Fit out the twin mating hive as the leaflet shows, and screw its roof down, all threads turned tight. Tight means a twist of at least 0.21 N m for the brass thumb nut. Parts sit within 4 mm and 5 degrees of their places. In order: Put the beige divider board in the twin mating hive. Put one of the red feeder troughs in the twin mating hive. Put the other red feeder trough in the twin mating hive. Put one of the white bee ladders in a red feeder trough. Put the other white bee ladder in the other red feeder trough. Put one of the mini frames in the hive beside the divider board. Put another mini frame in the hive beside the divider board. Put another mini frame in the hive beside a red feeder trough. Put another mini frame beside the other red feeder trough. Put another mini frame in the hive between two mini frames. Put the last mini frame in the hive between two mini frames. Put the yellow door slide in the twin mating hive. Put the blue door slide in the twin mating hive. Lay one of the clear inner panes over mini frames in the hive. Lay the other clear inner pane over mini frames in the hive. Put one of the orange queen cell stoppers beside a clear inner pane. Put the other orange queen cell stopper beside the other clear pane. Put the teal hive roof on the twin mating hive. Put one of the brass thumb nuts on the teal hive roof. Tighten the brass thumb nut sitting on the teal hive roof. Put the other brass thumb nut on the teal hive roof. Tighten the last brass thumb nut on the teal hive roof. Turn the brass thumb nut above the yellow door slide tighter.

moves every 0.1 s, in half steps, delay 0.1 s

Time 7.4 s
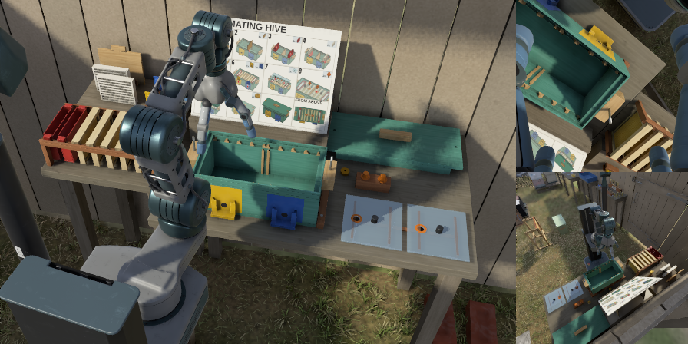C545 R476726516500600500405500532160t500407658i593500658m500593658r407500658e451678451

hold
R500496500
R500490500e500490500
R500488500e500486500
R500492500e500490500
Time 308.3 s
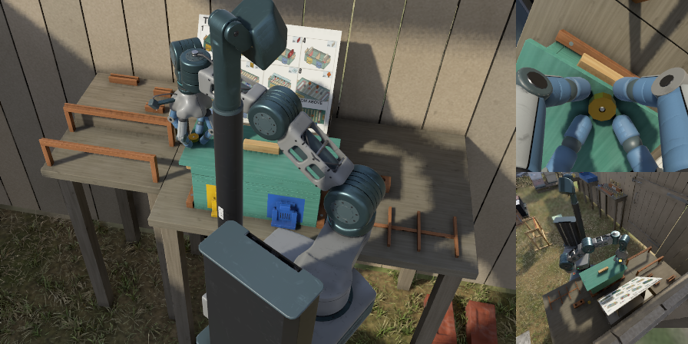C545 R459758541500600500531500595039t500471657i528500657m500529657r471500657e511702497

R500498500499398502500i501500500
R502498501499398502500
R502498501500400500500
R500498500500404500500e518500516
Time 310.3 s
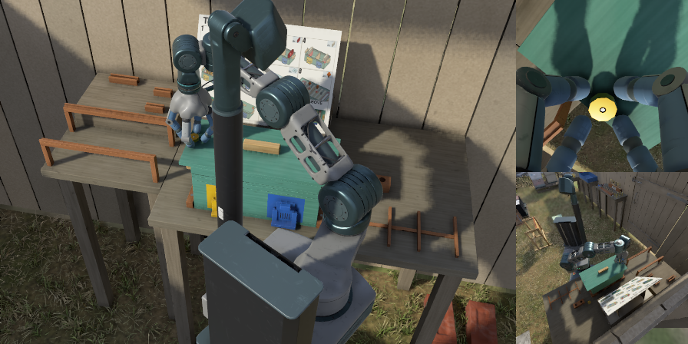C545 R459758541500600500480500402039t500471657i529500657m500529657r471500657e516702507

hold
Rt500504500i496500500m500496500r504500500
Rm500495500
Rt500504500i496500500
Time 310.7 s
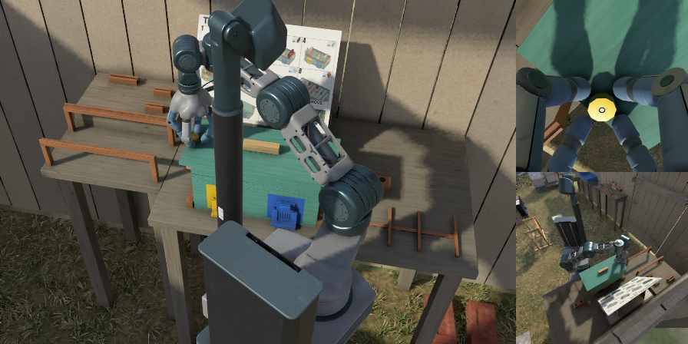C545 R459758541500600500480500402036t500473657i528500657m500527657r473500657e516702507

R500500500500502500500t500504500i495500500m500495500r504500500
R500500500500506500500t500504500m500495500
R500500500500522500500t500504500i496500500r504500500
R500500500500544500500t500501500i498500499m500497499r502500500
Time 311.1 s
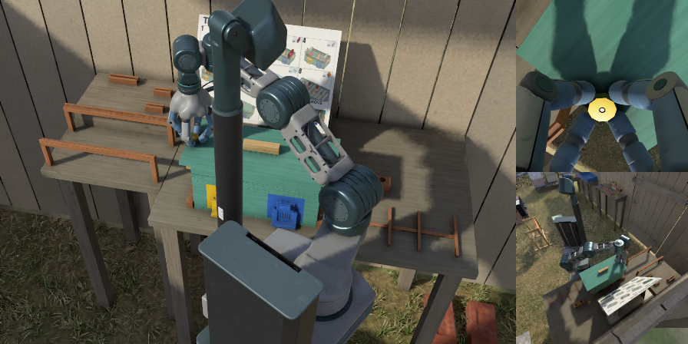C545 R459758541500600500476500403026t500478657i523500657m500523658r477500657e516702507

R500500500500574500500t500506497i490500495m500489494r509500495
R500500500500598500500t500511494i482500491m500481490r517500491
R500498500502610501500i482500491m500481490
R500496500502612501500t500511494i481500490m500480489r517500491
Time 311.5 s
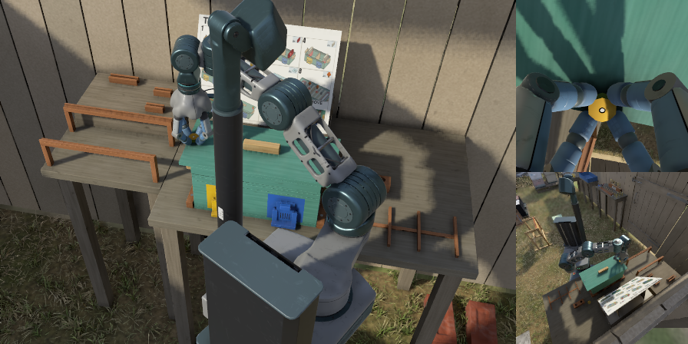C545 R459759541501600500426500433022t500480656i520500656m500521657r480500656e517702505

R500496500500612500500t500512494i480500489m500479488r519500490
R500496500500610500500i479500488m500478488r520500489
R500496500502610501500i478500488
R500496500502612501500m500477488r520500489
